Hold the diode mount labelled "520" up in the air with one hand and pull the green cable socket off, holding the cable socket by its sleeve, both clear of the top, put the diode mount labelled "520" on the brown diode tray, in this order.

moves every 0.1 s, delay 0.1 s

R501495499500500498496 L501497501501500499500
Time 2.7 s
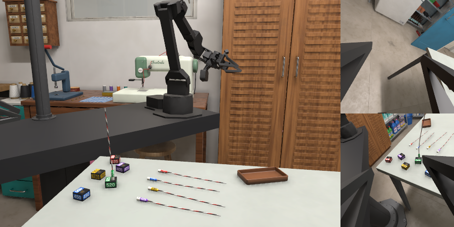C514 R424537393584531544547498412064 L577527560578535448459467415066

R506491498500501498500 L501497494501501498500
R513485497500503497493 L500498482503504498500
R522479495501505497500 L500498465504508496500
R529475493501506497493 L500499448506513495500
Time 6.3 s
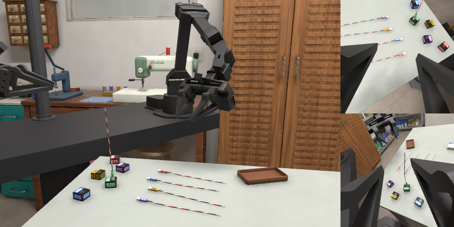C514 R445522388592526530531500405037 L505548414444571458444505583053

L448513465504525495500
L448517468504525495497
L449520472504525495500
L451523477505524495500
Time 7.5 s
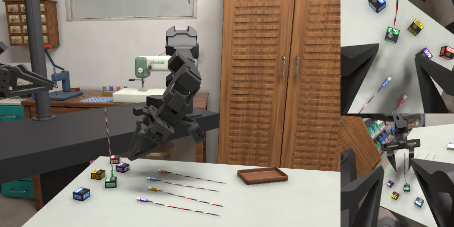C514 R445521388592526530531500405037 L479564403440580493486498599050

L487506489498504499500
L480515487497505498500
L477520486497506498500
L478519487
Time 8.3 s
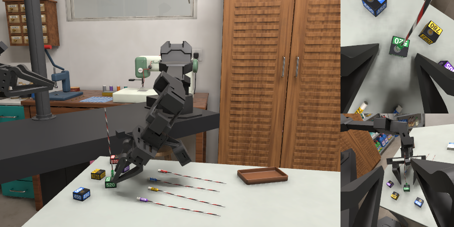C514 R445521388592526530531500405037 L470577398442581496492499600050

L494498494
hold
hold
L498482496495500501490
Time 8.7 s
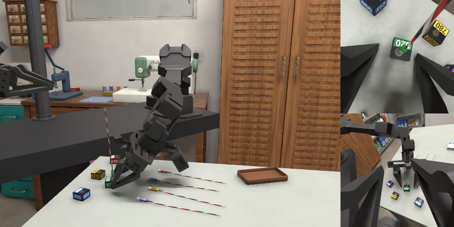C514 R445521388592526530531500405037 L469579398441581496493499600050

L498474497494500501487
L498471498494500501500
L498467497494500500463
L498467495
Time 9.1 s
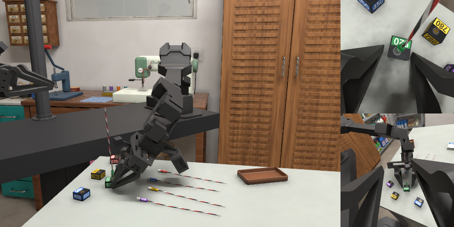C514 R445521388592526530531500405037 L469580399441581496493499600024

hold
L498467492493500501500
R504495500 L498465492
R510499502 L498456492
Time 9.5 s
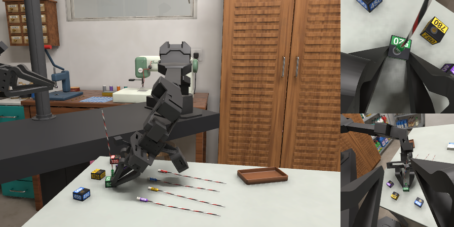C514 R445522388592526530531500405037 L469580400441581496493499600024

R518503505499500499500 L500444492493500500500
R529508509 L504434494493497500500
R538511512 L510429495493493500500
R543514514 L518429499494487501500
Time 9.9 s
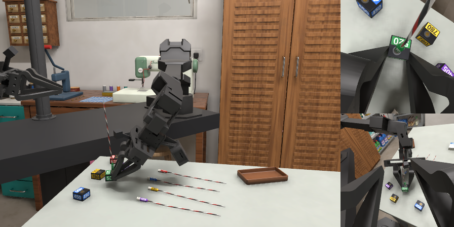C514 R451525390592526530531499405037 L470572400442581495491500600024

R546516515 L526435502494482502500
R546516516 L532440504494478502500
R546516516 L534443505494477501500
R546515516 L535445506494476501500
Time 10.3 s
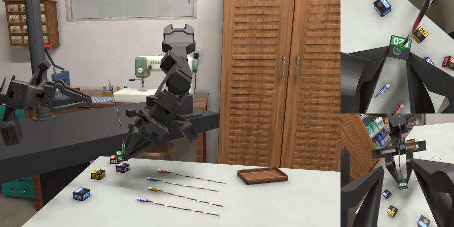C514 R464531395592526530531499405037 L478562402444581484471499596024

R546515515 L535447507494476501500
R545515515 L534449507494477500500
R544514515 L533451507494479500500
R538511514501500498500 L527456506494483500500
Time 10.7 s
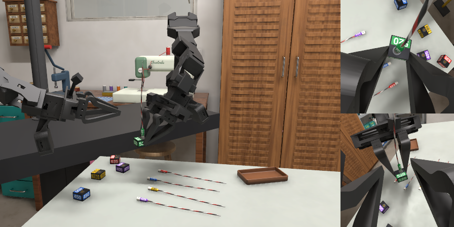C514 R478538399592527530531499405037 L488555405450581471448499586024

R531507511 L521460504494487500500
R521502507501500499500 L514466502
R513497504
hold
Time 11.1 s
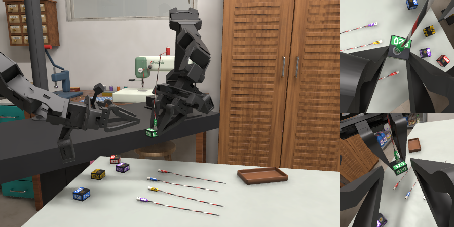C514 R485542401592527530531500405037 L493552406453581465440499580024

R505492502500500498500
hold
hold
R503492501
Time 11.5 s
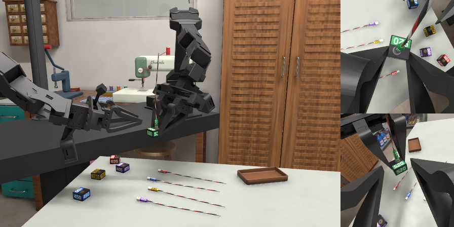C514 R485542401592527530531500405037 L494552406453581465440499580024

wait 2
R510492504501499496488
R516493507502498495481
R521494510502498494500
R521494510503498495500
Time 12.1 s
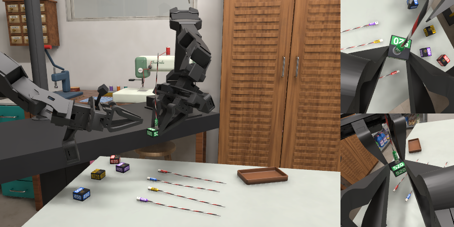C514 R487543402592525531532500405018 L494552406453581465440499580024

R520496509502499496500
R518496507501500497500
R517496506
R515495505
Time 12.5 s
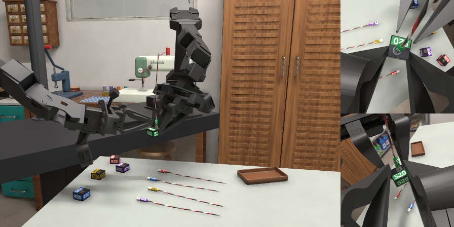C514 R493544404592523532533501406018 L494552406453581465440499580024

R512494504
hold
hold
hold
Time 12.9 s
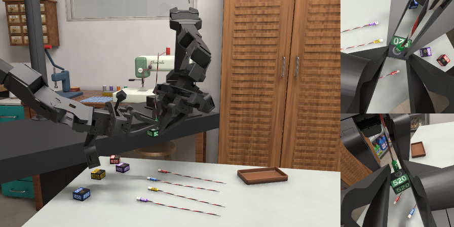C514 R495545405592523532532501405018 L494552406453581465440499580024

R503490502500500498482
hold
hold
R503490500
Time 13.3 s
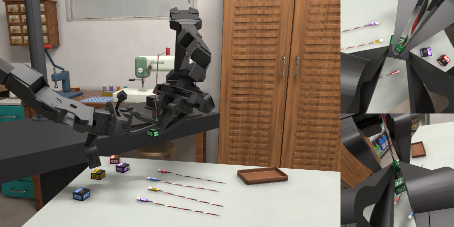C514 R495545405592523532532501405006 L494552406453581465439499580024

R503487500 L501475498
R503471500500500496500 L500485498496499500500
R502454500500500493500 L500496498498500500500
R502446500 L500497498499500500500
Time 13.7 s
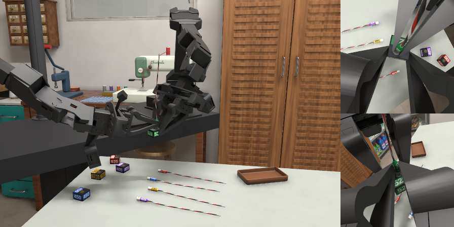C514 R496545405592524532532502405006 L494552406453581465439499579024

R502440500 L500497498
R502436500
R502432501
R501433501
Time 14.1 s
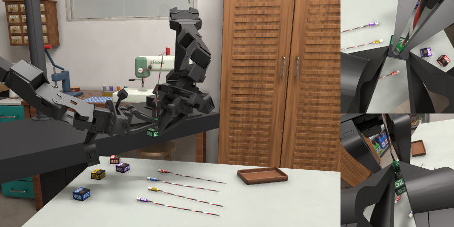C514 R495542405592524532532502405006 L494552406453581465439499580024

R501443501
R501451501
R501455501
hold
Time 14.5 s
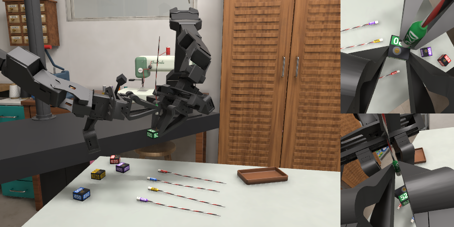C514 R496536405592523532532502405006 L494553406453581465439499580024

hold
R489462497
R478465493499499494500 L502493498498499500500
R462469485498498497500 L509484497496496500500
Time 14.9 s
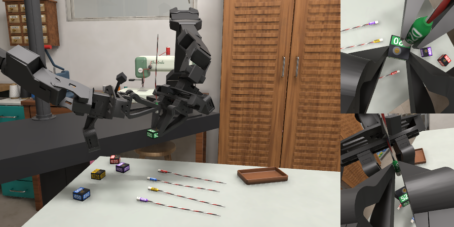C514 R493535405592523532533501406006 L494553406453581465439499580024

R454473478497497500500 L519475497494491500500
R457475473493495504500 L531475497494485500500
R466478471490493507500 L542474498494481500500
R473484471487491510500 L550475498494478500500
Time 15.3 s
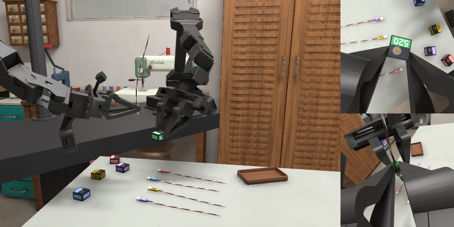C514 R482536399589530535536500407006 L499553406456581461432499574024

R477491470485490513500 L555480499494477499500
R479496470484490514500 L557482500494476499500
R480499469483490514500 L556482500494475499500
R481502469483490515500 L555481500494475499500
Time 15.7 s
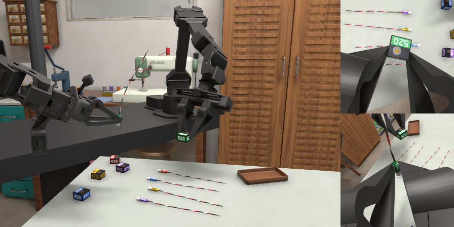C514 R474542391577551538546498411006 L515555406467581451417499555024

R481507469484490516500 L555482501495475499500
R481513468485490517500 L555491502496475499500
R480521467485490519500 L555500502498475499500
R480523467486490519500 L557499499497475499500
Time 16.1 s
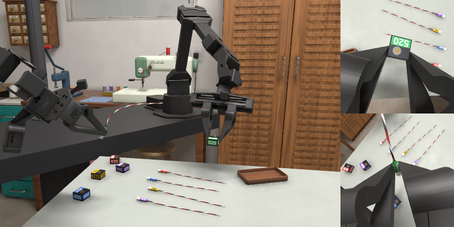C514 R466548381558573536557495418006 L533558407483581444404499528024

R481520468486490519500 L557496497497476498500
R482517468486490518500 L557502497497477498500
R483518469486491517500 L553508498497479499500
R485523474486491517500 L541515499498484499500
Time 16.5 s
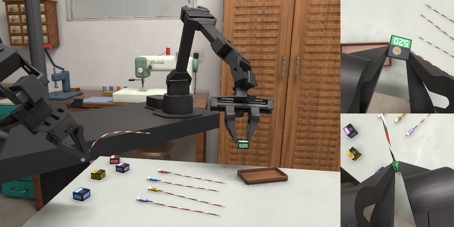C514 R460555374539586531566497425006 L548559407497581441400499505024

R489529480487491516500 L527520502499489499500
R494529487489492513500 L514515501
R498526493491494510500
R501515497
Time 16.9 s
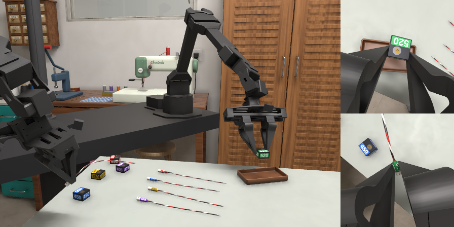C514 R456565367520595523573501431006 L556566407504581441400500494024

hold
R504498499
hold
hold
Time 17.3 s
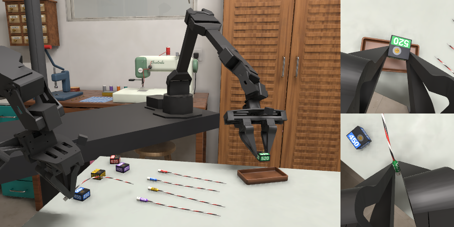C514 R455570367516597520574502433006 L556566407504581441400500493024

hold
hold
hold
hold
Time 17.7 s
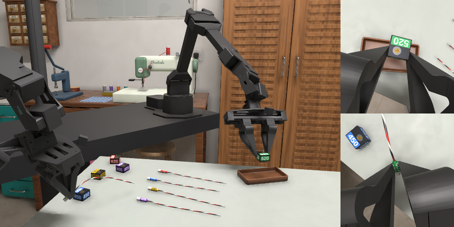C514 R455570367516597520574502433006 L556566407504581441400500493024

R502502501 L505506500499499501500
R501511501 L508515501
R501518501 L510522502499500501500
R501520502 L509524502
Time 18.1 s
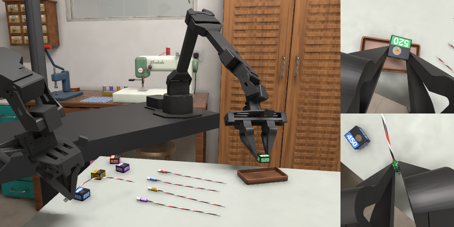C514 R456571367516597519574501433006 L557569408503581441400499494024

R501517502 L507521502
R501512502 L505517501
R501508501 L504513500
R502506501 L503510500
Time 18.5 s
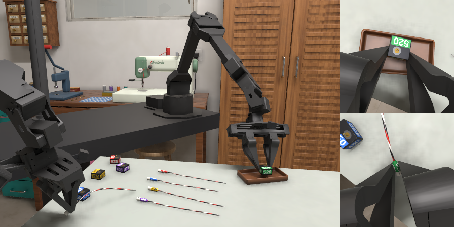C514 R455578367516597519574501433006 L558577408503580441400499494024

L503506500
hold
R501499501 L502502500
L502502501
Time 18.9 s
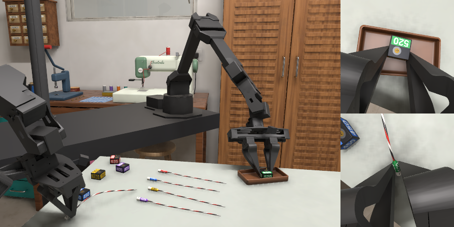C514 R455579367516597519574501433006 L559578408503580440400499494024

R501498501500499499516 L502502501500499500510
L502502501500499500509
hold
hold
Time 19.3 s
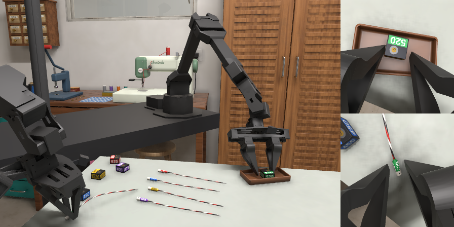C514 R455579367516597519574501433022 L559578408503580440400499494033

R502495501 L501498501
R505477499499500497500 L501481500499500500500
R507458498499500495506 L501461500497500500504
R503442497 L500446505
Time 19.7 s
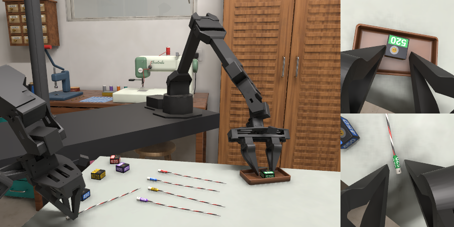C514 R455579367515597520574502433024 L559578408503580441400499494033

R497427497498501494512 L501432510496500498506
R490419497 L499424518
R483420498498501494506 L497426524495500498503
R481431499 L495434524
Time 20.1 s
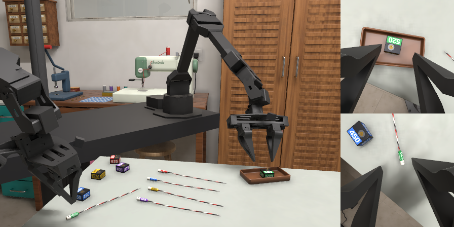C514 R452566367516597520574502433046 L558566413502581441400498494046

R484442500 L496445520
R490456500 L498458513496499498500
hold
hold
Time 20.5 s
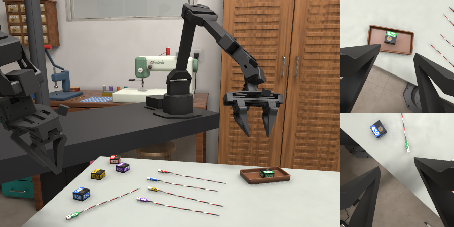C514 R447555368517597520574501433046 L556556419502581441400498493046

R500477498
hold
R500477498498501496500
hold
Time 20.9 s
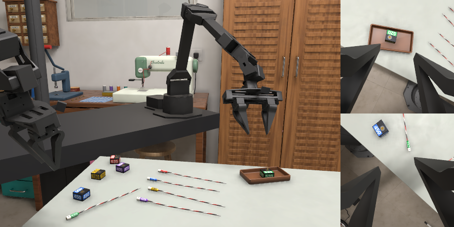C514 R447554368516597520574501433046 L556556419502581441400498493046

hold
hold
hold
hold
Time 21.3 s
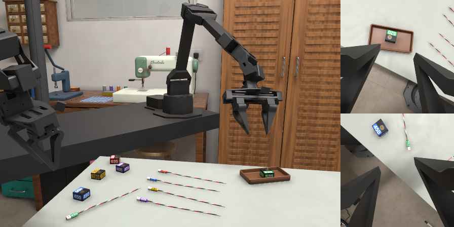C514 R447554368516597520574501433046 L556556419502581441400498493046

hold
hold
hold
hold
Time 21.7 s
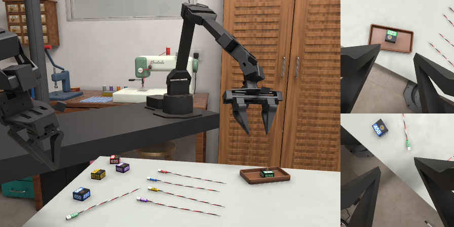C514 R447554368516597520574501433046 L556556419502581441400498493046

done
